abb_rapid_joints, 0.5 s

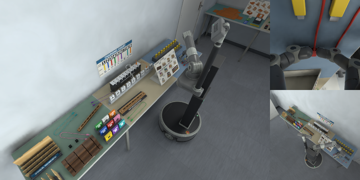R joints 44 66 -31 80 14 84 75, 329 -455 7, -5 42 -91, -99 9 9, 6, tips 0 -17 157, 30 122 159, 0 12 160, -30 124 158. Torso joints 798. Base. Camera -186 1324 1442, 40 -51 -76, -79 -61 0
MoveAbsJ [44.2,65.8,-30.5,79.7,14.1,83.8,74.7], vmax, fine, tool0;
g_MoveTo 6.0;
Set_thumb [0.0,-17.0,157.5];
Set_index [30.3,122.2,158.9];
Set_middle [0.0,12.3,159.5];
Set_ring [-30.3,123.5,158.0];
Set_torso [798.1];
Set_base [0.0,0.0,0.0];

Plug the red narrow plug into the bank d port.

MoveAbsJ [41.9,51.8,-35.4,90.5,19.2,71.6,74.6], vmax, fine, tool0;
g_MoveTo 0.0;
Set_thumb [0.0,-11.9,155.7];
Set_index [30.3,107.8,168.7];
Set_middle [0.0,5.5,157.3];
Set_ring [-30.3,109.4,169.0];
Set_base [-0.1,0.0,0.0];
